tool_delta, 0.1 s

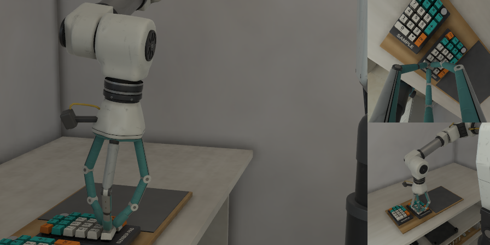R -118 341 894, -12 99 5, 7 -4 100, 11, tips 0 -11 199, 11 6 199, -11 6 200. Base. Camera 399, 0 20 98, 100 -1 0

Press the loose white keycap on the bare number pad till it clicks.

R501502501504487492494t500503499i497498499m503498499 B500500500
